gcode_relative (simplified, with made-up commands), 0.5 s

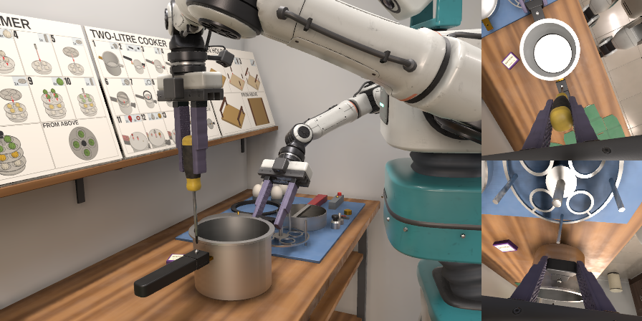R 396 -175 100, 22 67 -71, -95 31 0, 53. L 480 78 279, 0 0 -100, -88 47 1, 29. Base. Camera 194 789 412, 26 -95 -16, -97 -26 -3

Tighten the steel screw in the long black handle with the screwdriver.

T1 G91 G1 X0.0 Y0.0 Z0.0 A0.0 B0.0 C0.0 S43.4
T2 G91 G1 X0.3 Y1.9 Z0.2 A0.1 B-0.1 C61.3 S0.2
